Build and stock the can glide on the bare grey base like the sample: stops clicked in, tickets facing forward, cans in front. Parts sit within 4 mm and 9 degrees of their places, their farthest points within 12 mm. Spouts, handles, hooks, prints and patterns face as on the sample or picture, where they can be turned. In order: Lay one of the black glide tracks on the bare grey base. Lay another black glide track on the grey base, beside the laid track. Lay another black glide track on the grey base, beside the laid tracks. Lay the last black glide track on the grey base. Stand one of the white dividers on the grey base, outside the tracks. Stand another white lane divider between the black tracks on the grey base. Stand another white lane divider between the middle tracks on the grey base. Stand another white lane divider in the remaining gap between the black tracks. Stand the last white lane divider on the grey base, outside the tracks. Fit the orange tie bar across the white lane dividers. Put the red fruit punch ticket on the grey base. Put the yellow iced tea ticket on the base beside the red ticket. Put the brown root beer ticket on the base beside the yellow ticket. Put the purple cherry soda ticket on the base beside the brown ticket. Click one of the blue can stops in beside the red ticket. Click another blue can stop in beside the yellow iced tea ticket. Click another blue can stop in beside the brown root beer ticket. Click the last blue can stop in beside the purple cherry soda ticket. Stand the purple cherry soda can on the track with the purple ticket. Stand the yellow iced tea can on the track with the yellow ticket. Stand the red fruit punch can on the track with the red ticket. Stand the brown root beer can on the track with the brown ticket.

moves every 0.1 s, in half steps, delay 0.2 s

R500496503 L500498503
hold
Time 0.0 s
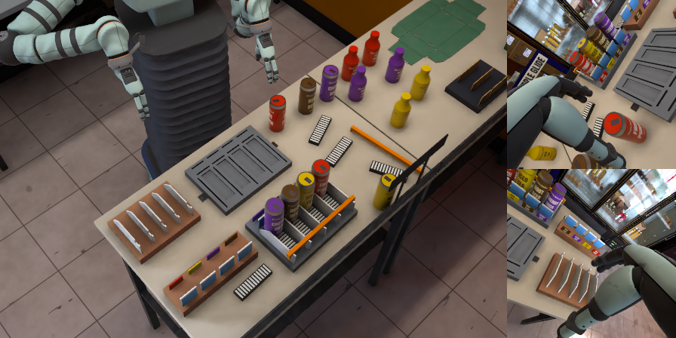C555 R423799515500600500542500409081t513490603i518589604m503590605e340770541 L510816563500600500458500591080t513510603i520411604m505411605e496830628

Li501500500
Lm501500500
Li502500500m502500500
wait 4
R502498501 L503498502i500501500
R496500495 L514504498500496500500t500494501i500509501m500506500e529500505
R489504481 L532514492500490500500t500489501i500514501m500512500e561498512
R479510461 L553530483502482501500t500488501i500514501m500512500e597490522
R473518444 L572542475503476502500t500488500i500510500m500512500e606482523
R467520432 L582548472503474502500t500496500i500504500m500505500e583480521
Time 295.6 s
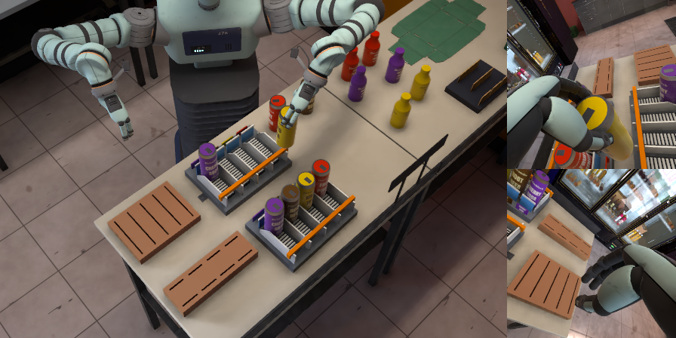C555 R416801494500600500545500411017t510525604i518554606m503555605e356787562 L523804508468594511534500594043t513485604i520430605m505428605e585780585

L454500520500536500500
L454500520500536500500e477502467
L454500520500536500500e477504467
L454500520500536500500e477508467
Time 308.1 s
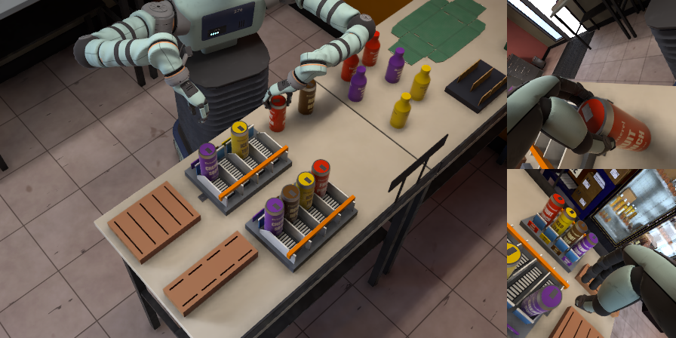C555 R463801507500600500569500428017t510525604i518554606m503555605e387786554 L521847555500600500599500511043t512490605i520434606m505434605e589818610

L499466502499466502500
L499464502500462500500
L497466500500462500500
L495468496500464500500
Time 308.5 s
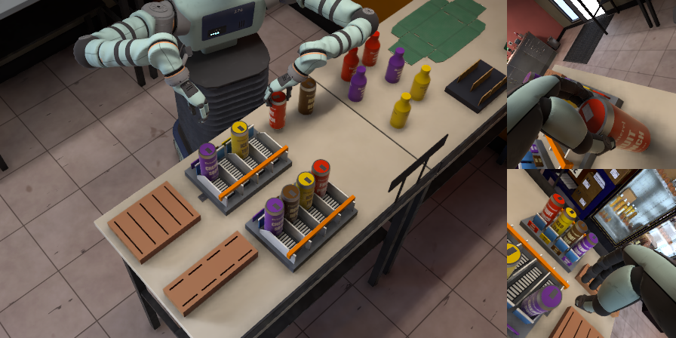C555 R463801507500600500569500428017t510525604i518554606m503555605e387786554 L520841555500600500594500533043t512490605i520434606m505434605e591814612

L495468496500464500500
L494468495500464500500
L492468494499462502500
L490470493497462500500
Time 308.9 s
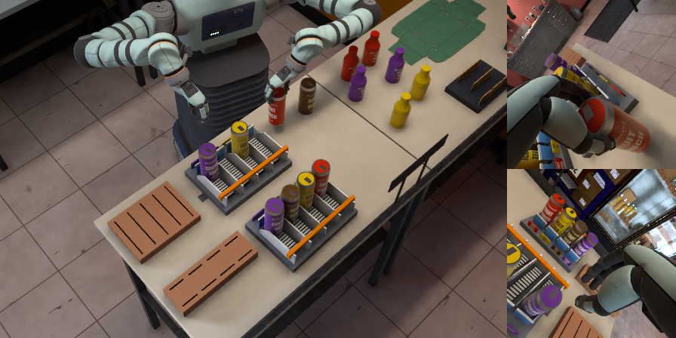C555 R463801507500600501569500428017t510525604i518554606m503555605e387786554 L519835553500600500581500558043t512490605i520434606m505434605e592807614

L490472493498464499500
L490472490500464500500
L487474487500462500500
L485476486500462500500
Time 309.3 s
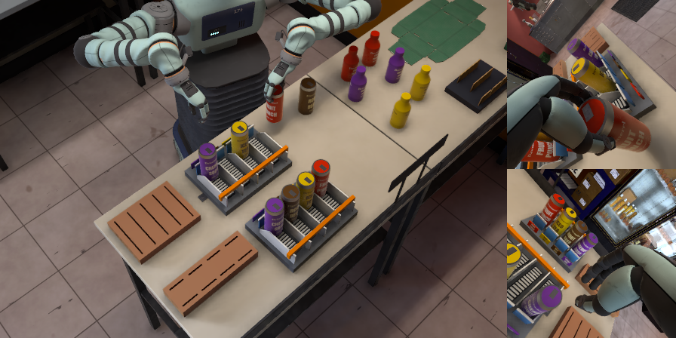C555 R463801507500600500569500428017t510525604i518554606m503555605e387786554 L517830551500600500562500579043t512490605i520434606m505434605e591799613

L485476486499462502500
L485478486499462502500
L487480485500464500500
L485482483500464500500
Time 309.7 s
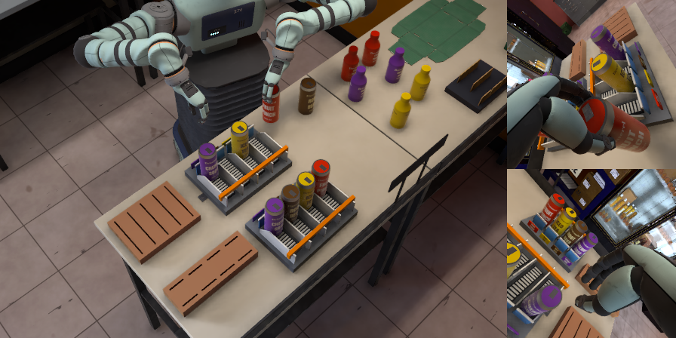C555 R463801507500600501569500428017t510525604i518554606m503555605e387786554 L514825547500600500536500593043t512490605i520434606m505434605e586791610

L483484482500462500500
L482486484500462500500
L482486484497462500500
L483486482497464500500
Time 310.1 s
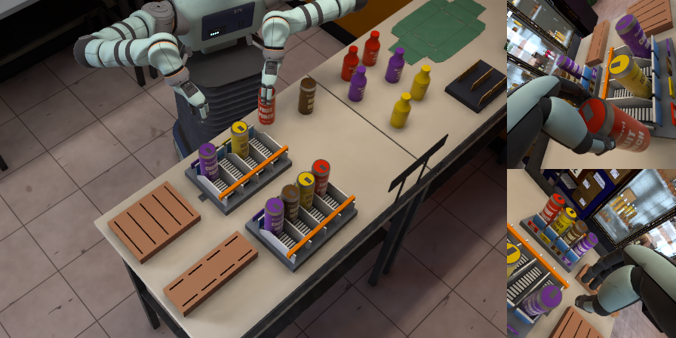C555 R463801507500600500569500428017t510525604i518554606m503555605e387786554 L511823543500600501508499600043t512490605i520434606m505434605e578783607

L483488482500464500500
L482490484500464500500
L484492485498466499500
L485494483498466499500
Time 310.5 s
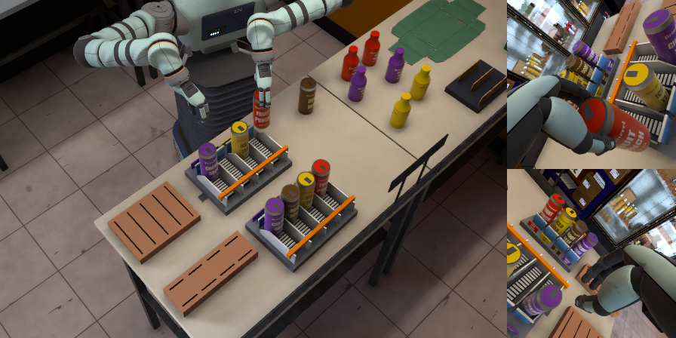C555 R463801507500600500569500428017t510525604i518554606m503555605e387786554 L507821538500600500483500599043t512490605i520434606m505434605e567776603

L485496483499464502500
L485504486499464502500
L489510489500464500500
L494514495498470499500
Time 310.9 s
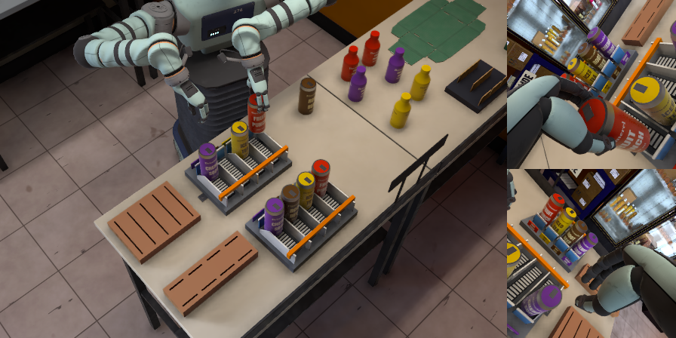C555 R463801507500600501569500428017t510525604i518554606m503555605e387786554 L504821534500600500457500590043t512490605i520434606m505434605e555771600

L499516502498480499500
L502508504499490502500
hold
L502496504500500500500
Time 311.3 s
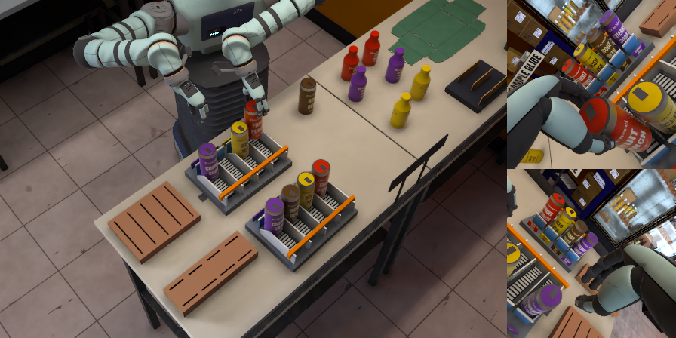C555 R463801506500600501569500428017t510525604i518554606m503555605e387786554 L502825532500600500437500578042t512489605i520433606m505435605e546770598

Lt503480496i499512497m500506498
L500498503
L505506506496502502500
L509518512494502505500
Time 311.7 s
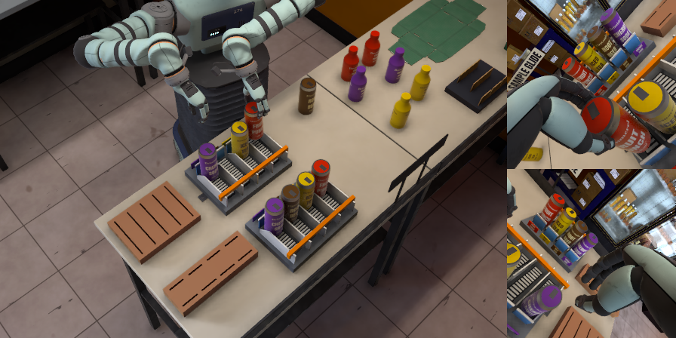C555 R463801507500600500569500428017t510525604i518554606m503555605e387786554 L502826532500600500437500577042t512489605i521433605m505436605e545770597

L508530509494500505500
L504538505
L500534503
L499524504
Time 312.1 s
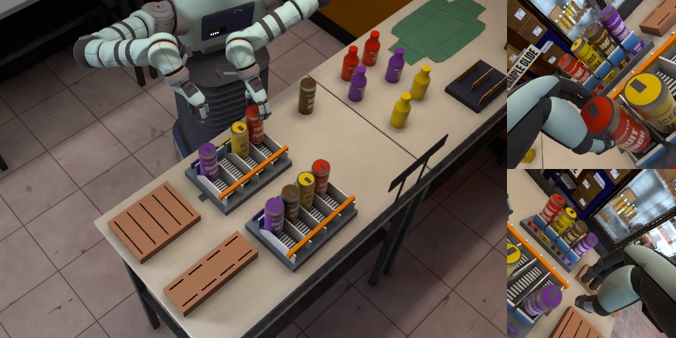C555 R463801507500600500569500428017t510525604i518554606m503555605e387786554 L503832533497600496437501578041t513489604i521433605m505436605e549772597

L499514504
L502508504
L502502504
R502496504
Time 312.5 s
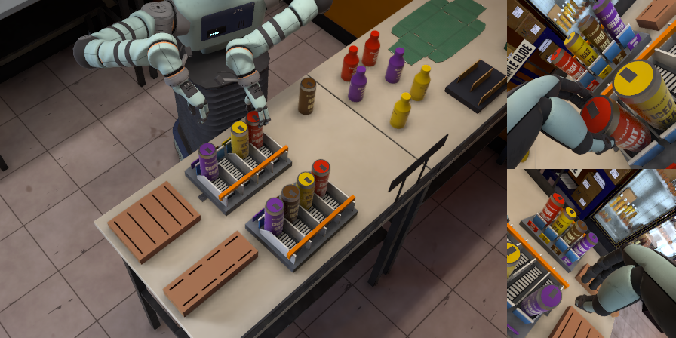C555 R463801506500600501569500428017t510525604i518554606m503555605e387786554 L503838533497600496437501578041t513489604i521433605m505436605e549775596

hold
hold
L500496503
hold
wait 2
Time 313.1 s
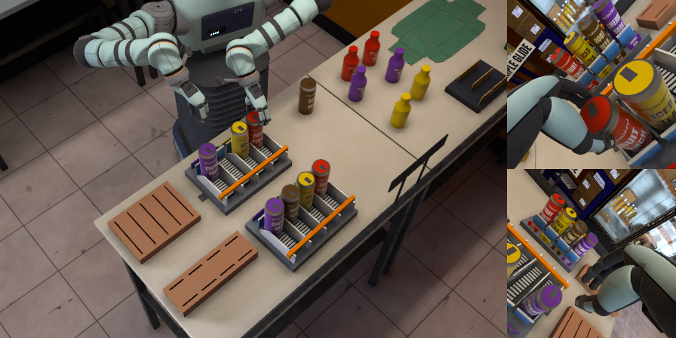C555 R463801507500600501569500428017t510525604i518554606m503555605e387786554 L503838533497600496437501578041t513488604i521433605m505436605e549775595

L500496503
hold
hold
L502496504
hold
L500496503
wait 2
Lt502482497i497513498
Lt501489498i498508499m500504499
Lt500498500i500501500m500501500
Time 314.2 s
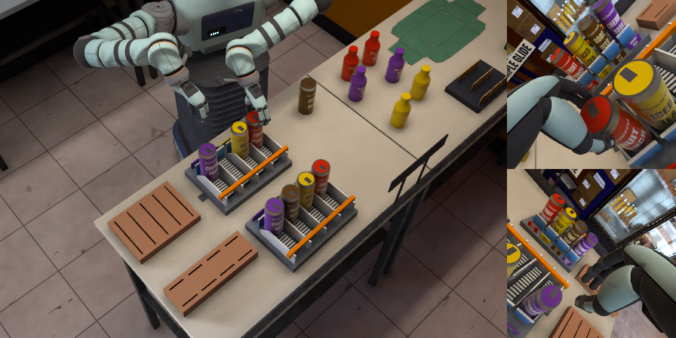C555 R463801507500600500569500428017t510525604i518554606m503555605e387786554 L503837533497600496437501578041t513488604i521433605m505436605e549775595

Lt500501500i501499500m500499500
Lt500501500i501498500m500498500
Lt500501500i500498500m500498500
Lt500502500i500498500m500497500
Lt500507500i500493500m500492500
Lt500508500i500492500m500490500
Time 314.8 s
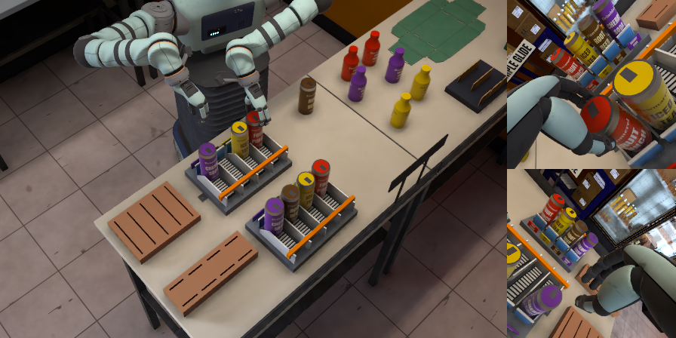C555 R463801507500600500569500428017t510525604i518554606m503555605e387786554 L503837533497600496437501578046t513491604i521430605m505434605e549775596

Lt500506500i499495500
hold
hold
Lm501499500
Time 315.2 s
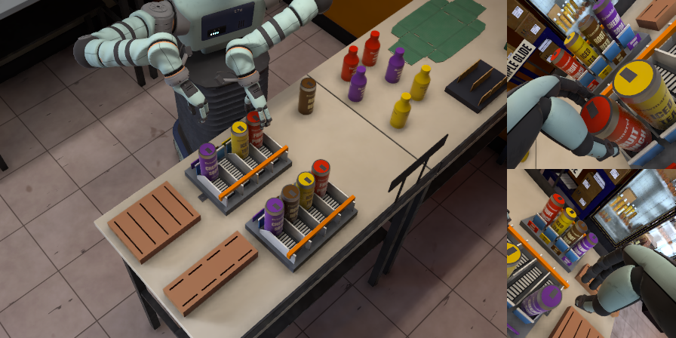C555 R463801507500600500569500428017t510525604i518554606m503555605e387786554 L503837533497600496437501578061t513498604i521423605m505424605e549775596

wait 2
Rt502496500i502504500m502504500 L502484504
Rt502490500i502510500m502509500 L502466504500502500500
Rt502485500i501515500m502514500 L505434504500506500500
R504498505t501482500i500517500m501517500 L510408503501512498500
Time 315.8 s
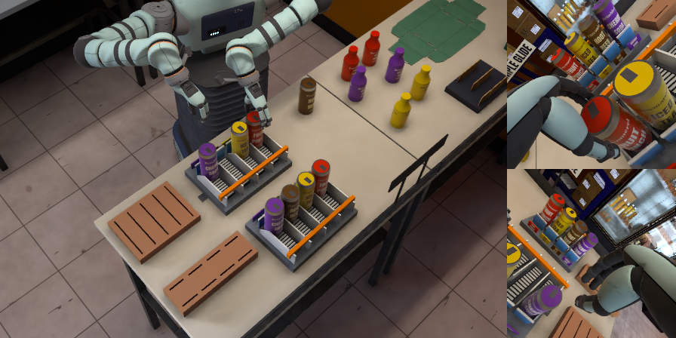C555 R463801507500600501569500428017t510525604i518554606m503555605e387786554 L503837533497600496437501578063t513499604i520423605m506423605e549774596

R515502514t501482500i500517500m500517500 L524398508501518498500
R528506526m500512500 L539398512501522498500
R550514543500498500500 L553404513501522498500
R570524556 L562412515501522498500
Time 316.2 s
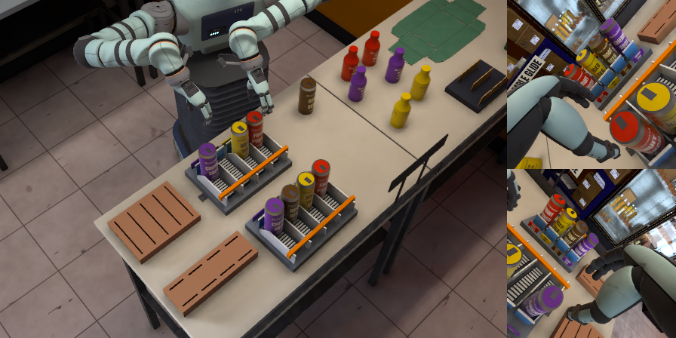C555 R464801507500600500569500428050t512508605i520571606m505571605e387786554 L504822533498600497443501582063t513499604i520423605m506423605e553768601

R578528565500498500500 L571418516501522498500
R582528568 L577422518501522498500
R582528568500496500500 L579428518501522498500
R580528569 L581432519501522498500
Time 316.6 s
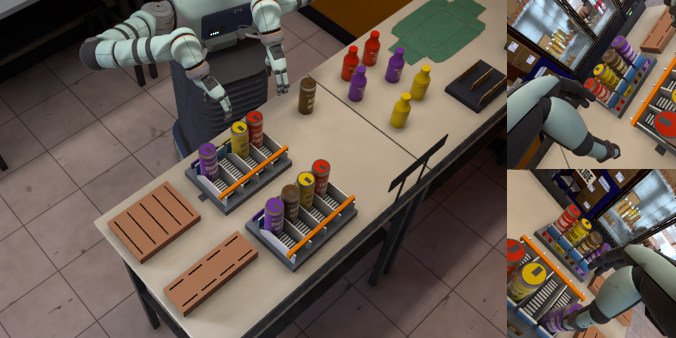C555 R476806517500600500570500429069t513499605i520580606m505580605e393786551 L516801536498600498458501591063t513499604i520423605m506423605e565765610

R580528567503498500500 L584436519501522498500
R580528567503498500500 L581444519501522498500
R580530567 L561460516501516498500
R580528567500496500500 L539472512501510498500
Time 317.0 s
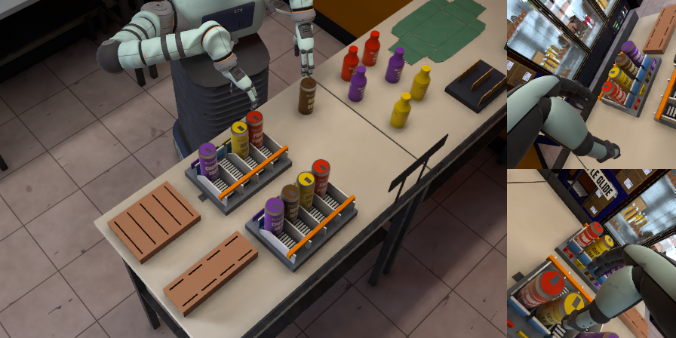C555 R496814533499600501571501430069t513498605i520580606m505580605e406784546 L536784539499600500476500597063t513499604i520423605m506423605e576766618

R578528565 L518484506
R578530565501498498500
R578530565501498498500 L496498502498500499500
R580528567
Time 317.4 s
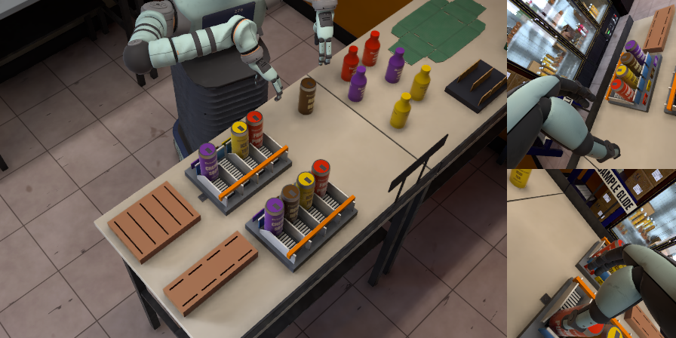C555 R514821547498600501573502431069t513498605i520580606m505580605e425782545 L546778542500600501485499599063t513499604i520423605m506423605e579767621

R580528567498498499500
R577528567497496498500
R571526559
R559524551500498497500
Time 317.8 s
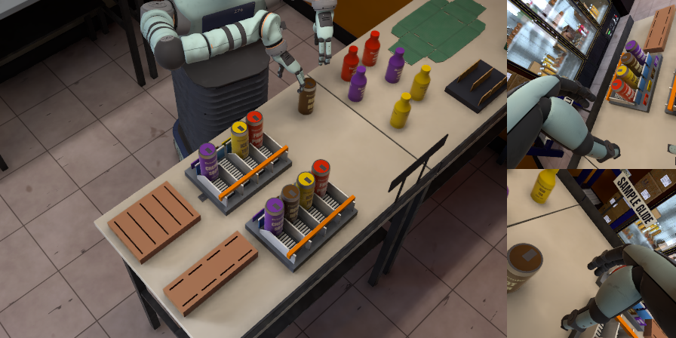C555 R532828562498600501574502432069t513498605i520580606m505580605e447782548 L546778542500600500485500599063t513499604i520423605m506423605e580767621

R537524534500498497500
R516524515
R504514505
hold
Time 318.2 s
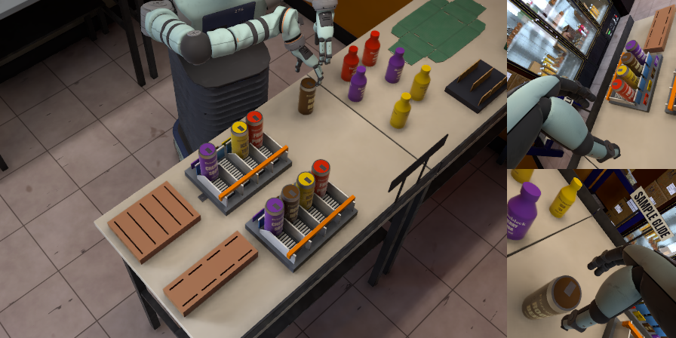C555 R546835573499600500575501434069t513498605i520580606m505580605e462784554 L547778542500600500485500599063t513499604i520423605m506423605e580767621

hold
hold
hold
hold
R494496501
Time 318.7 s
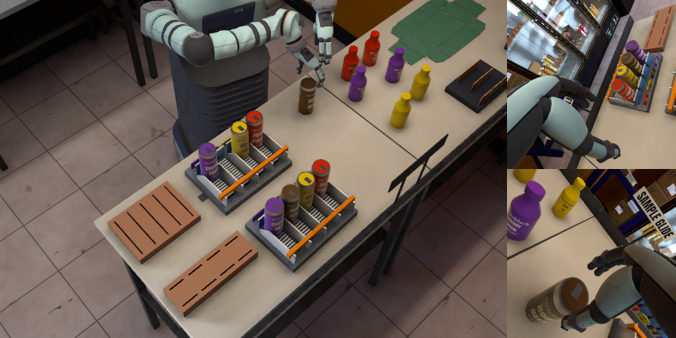C555 R546837573500600500575500434069t513498605i520580606m505580605e463785554 L546778542500600500485500599063t513499604i520423605m506423605e580767621

R493496500 L494498501
R494498498
L494496501
L497496500
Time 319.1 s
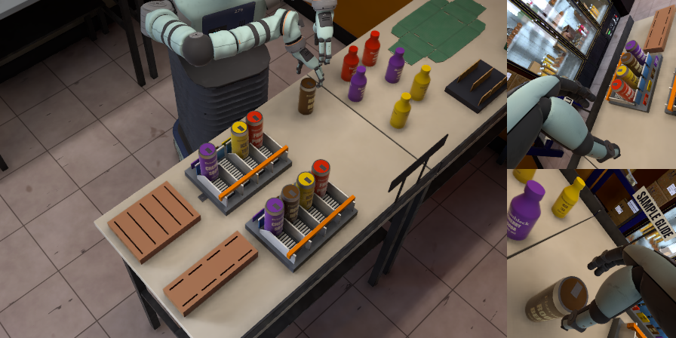C555 R546837573500600500575500434069t513498605i520580606m505580605e462785554 L546779542500600500485500599063t513499604i520423605m506423605e580767621

hold
R498500503500502500500
R498512503500506500500
R498522503500508500500
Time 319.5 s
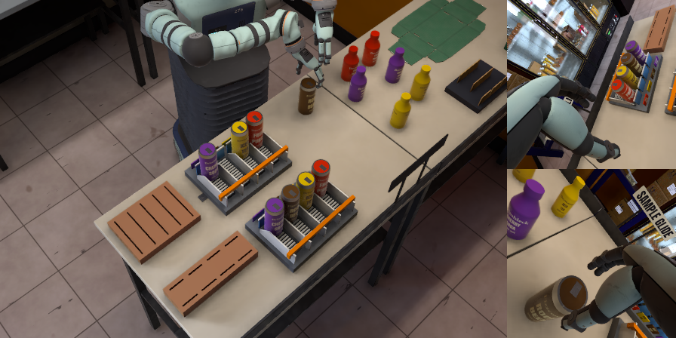C555 R546837573500600500575500434069t513498605i520580606m505580605e462785554 L546778541500600500485500599063t513499604i520423605m506423605e579767621

R498530503
R499532502
R497530500
R496522502
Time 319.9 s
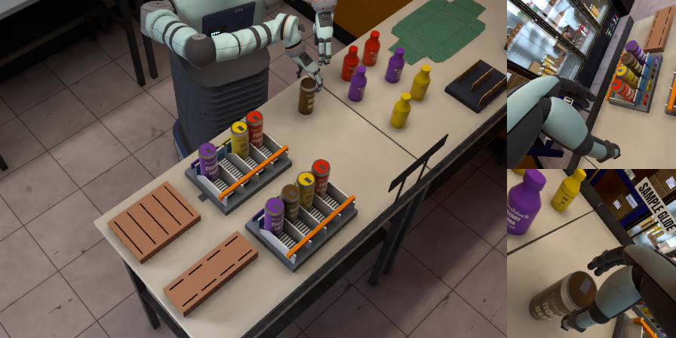C555 R546843573500600500572501431069t513498605i520580606m505580605e464787554 L546778541500600500485500599063t513499604i520423605m506423605e579767621

hold
hold
hold
Rt500504500i500497500m500495500
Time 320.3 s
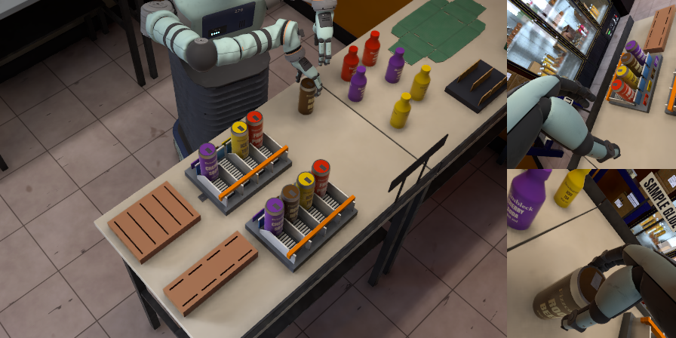C555 R546847573500600500572500431069t513498605i520580606m505580605e464790553 L546778541500600500485500599063t513499604i520423605m506423605e579767621

hold
Rt500504500i500497500m500495500
Rt500504500i500497500m500495500
Rt500504500i500497500m500495500
Rt499504500i500497500m500495500
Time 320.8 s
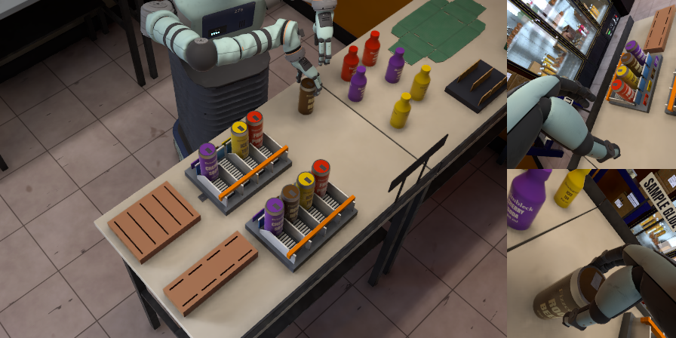C555 R546847573500600500572500431061t513502605i520577606m505575605e464790553 L546778541500600500485500599063t513499604i520423605m506423605e579767621

Rt499504500i500497500m500495500
Rt500504500i500497500m500495500
Rt500504500i500497500m501500500
Rt500504500i500497500m500501500
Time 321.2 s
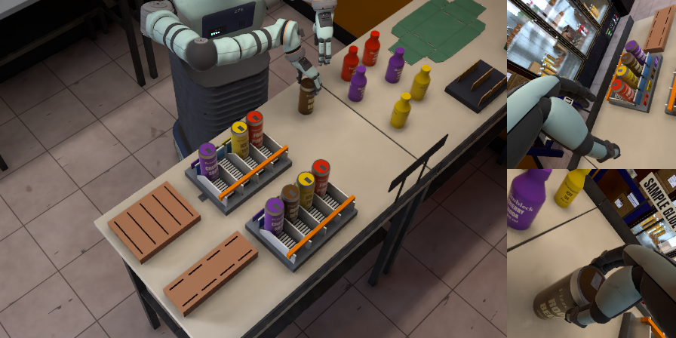C555 R546847573500600500572500431053t513506605i520573606m505570605e464790553 L546778541500600500485500599063t513499604i520423605m506423605e579767621

Rt500499500i500496500
hold
Ri500496500
Rt500506500i500499500m500497500
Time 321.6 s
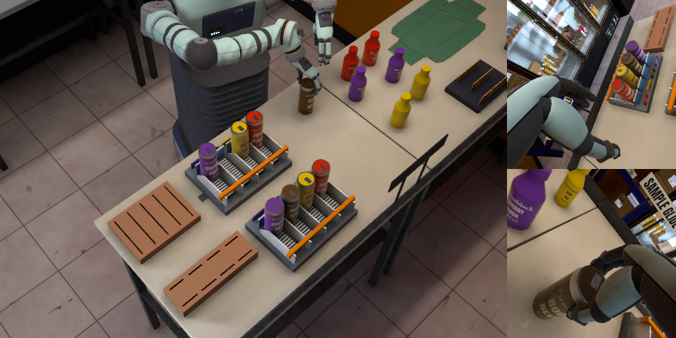C555 R546847573500600500572500431048t513509605i520569606m505570605e464790553 L546778541500600500485500599063t513499604i520423605m506423605e579767621

Rt501514499i500495499m500494499
Rt501521497i499492499m500491498
Ri499491499
Rt501519497i499489499m500489498
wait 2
R497480500t502520496i499489498
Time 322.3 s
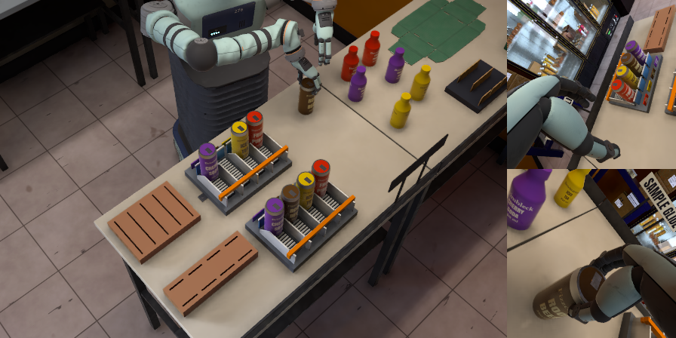C555 R546847573500600500572501431044t512511605i520568606m505567605e464790553 L546778541500600500485500599063t513499604i520423605m506423605e579767621

R496460499
R486434489498502499500
R471412478
R452410463500502500500
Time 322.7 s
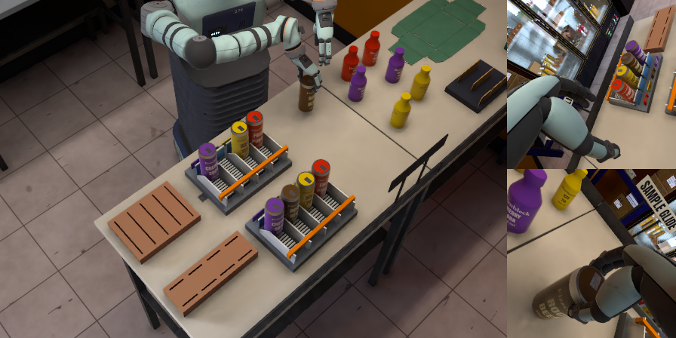C555 R546842573500600500572501431044t513511605i520567605m505567605e464788553 L546779541500600500485500599063t513499604i520423605m506423605e579767621

R439420451
R434426444500502500500
R434430442
R435430443499504502500
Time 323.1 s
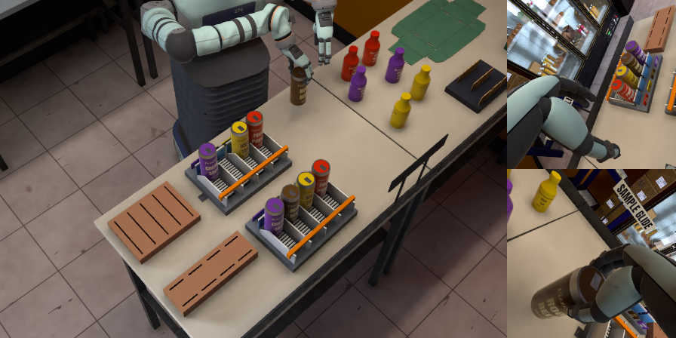C555 R535824563500600500571500430044t513511605i520567605m505567605e451779551 L546778541500600500485500599063t513499604i520423605m506423605e579767621

R435430443e432494490
R434430444500502500500
R433430443500502500500
R434428442
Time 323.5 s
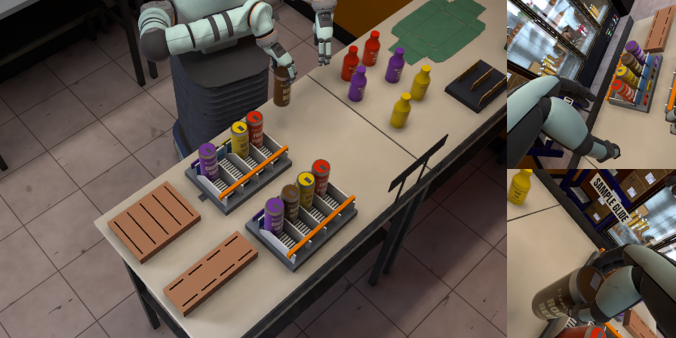C555 R521810550500600500570500428044t513511605i520567605m505567605e435775549 L546779541500600500485500599063t513499604i520423605m506423605e579767621

R434430442499504502500
R434430444
R436430446500502500500
R436430446500502500500
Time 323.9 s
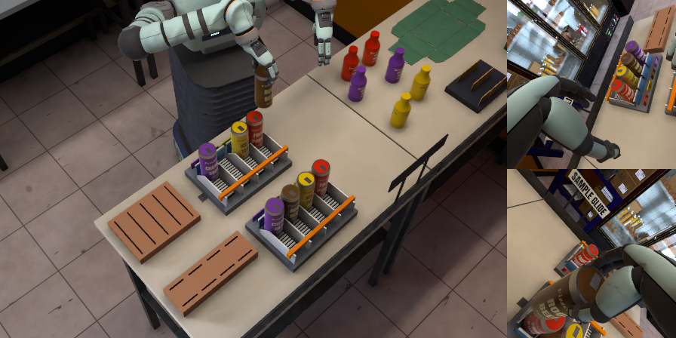C555 R507796537500600500568500427044t513511605i520567605m505567605e421774549 L546778541500600500485500599063t513499604i520423605m506423605e579767621

R435430443500504500500
R435432443
R437434447499502502500
R441442449499502502500
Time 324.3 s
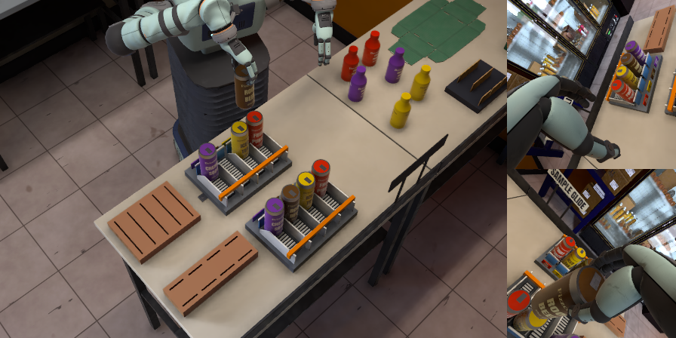C555 R492781524500600501567500426044t513511605i520567605m505567605e412772551 L546778541500600500485500599063t513499604i520423605m506423605e579767621

R446458456
R462496471
R481536485499502502500
R494570495
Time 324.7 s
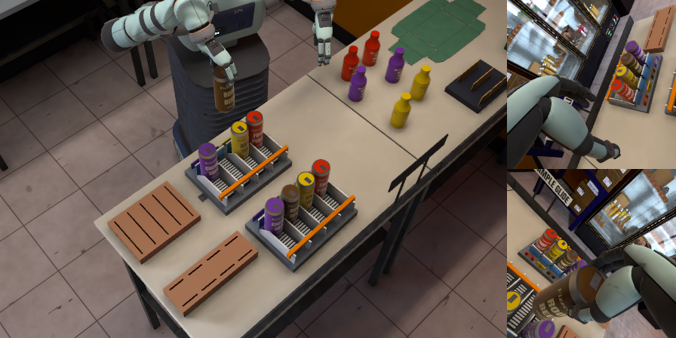C555 R480772513500600501566500425044t513511605i520567605m505567605e409771553 L546778541500600500485500599063t513499604i520423605m506423605e579767621

R499592502
R499600504
R499600504
R501602506
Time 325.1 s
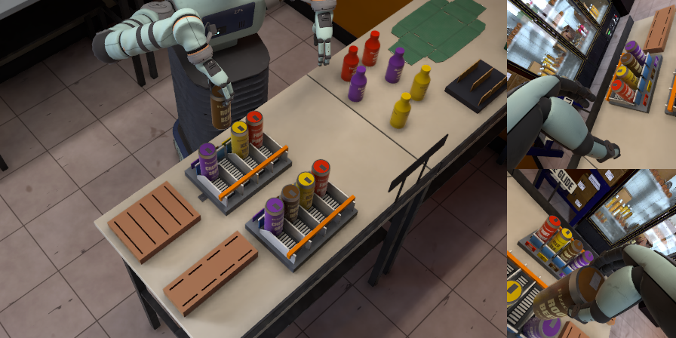C555 R478790511499600500566501425044t513511605i520567605m505567605e402778551 L546779541500600500485500599063t513499604i520423605m506423605e579767621

R502600504
R500592503
R500580503
R499558504
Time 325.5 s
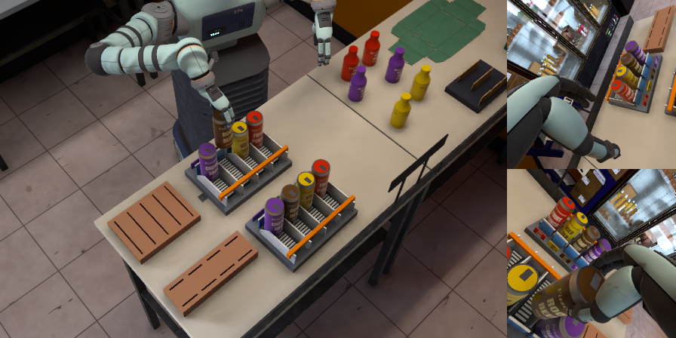C555 R479813511499600500566501425044t513511605i520567605m505567605e395788549 L546778541500600500485500599063t513499604i520423605m506423605e579767621

R499534504
R500512503
hold
hold
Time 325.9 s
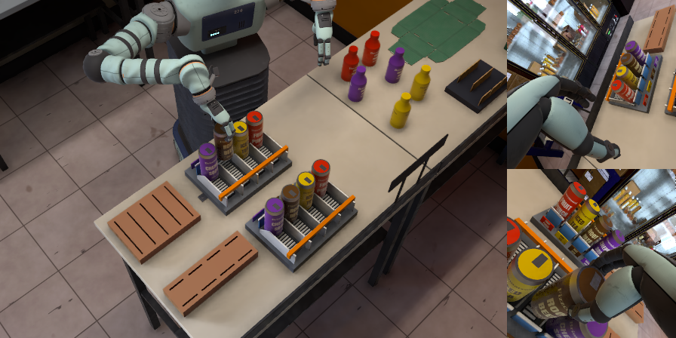C555 R478826511499600500566501425044t513511605i520567605m505567605e392794548 L546778541500600500485500599063t513499604i520423605m506423605e579767621

hold
Rt500520497
R501492506
R502492507
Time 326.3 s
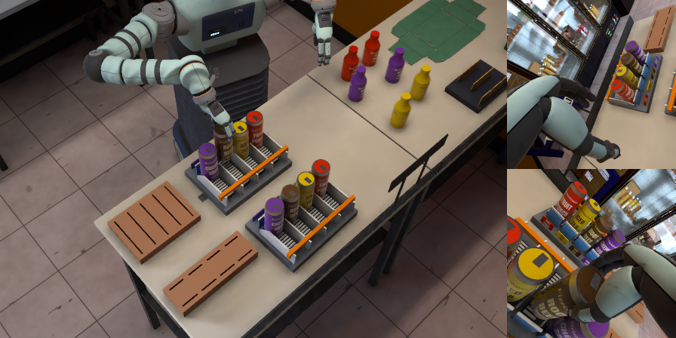C555 R478826511499600500566501425044t513511605i520567605m505567605e392795548 L546778541500600500485500599063t513499604i520423605m506423605e579767621

hold
hold
hold
R502506501
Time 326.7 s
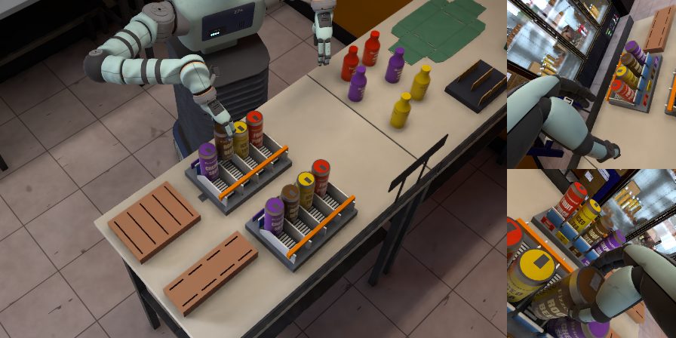C555 R479826512499600500566501425044t512511605i520567605m505567605e393795548 L546778541500600500485500599063t513499604i520423605m506423605e579767621

R502520501
R499532502
R499538502
R500532503
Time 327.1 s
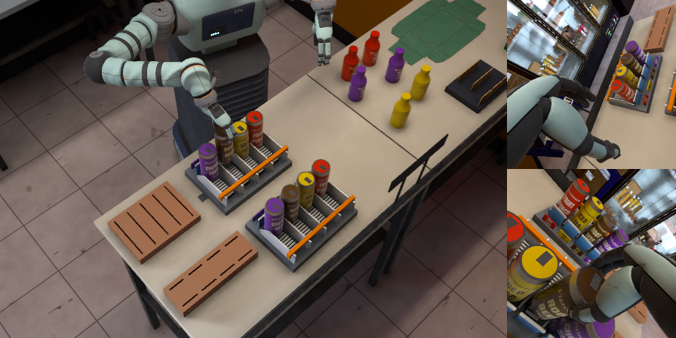C555 R479829511499600500566501425044t512511605i520567605m505567605e392796548 L546778541500600500485500599063t513499604i520423605m506423605e579767621

R500522503t502520496i498490499
R500512503
R499506504
hold
